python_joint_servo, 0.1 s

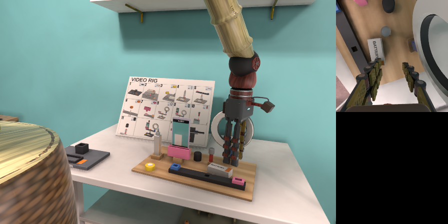R joints 39 37 27 77 0 37 -105, 533 -412 867, 1 -1 -100, 91 -42 1, 47. Torso joints 279. Camera -148 -388 1142, 94 27 -22, 28 -96 3
arm.servo_j([0.688, 0.645, 0.479, 1.352, 0.000, 0.650, -1.827])
arm.gripper.move(0.047)
torso.move(0.279)

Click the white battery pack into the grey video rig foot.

arm.servo_j([0.680, 0.634, 0.484, 1.364, -0.009, 0.643, -1.816])
